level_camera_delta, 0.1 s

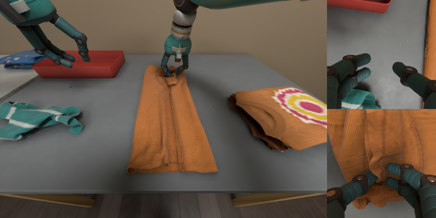R 39 217 434, -9 97 24, -100 -9 -1, 11, tips 0 -15 145, 12 15 146, -12 12 147. L -238 111 307, 12 94 31, 99 -13 2, 31, tips 0 25 145, 12 -23 147, -12 -23 147. Base. Head 0 45. Camera 1046, 0 71 71, 100 0 0

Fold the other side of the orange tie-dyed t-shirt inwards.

R498500500500500500493t500504500i500496500m500495500 L500500500t500500500i500500500m500499500 B500500500
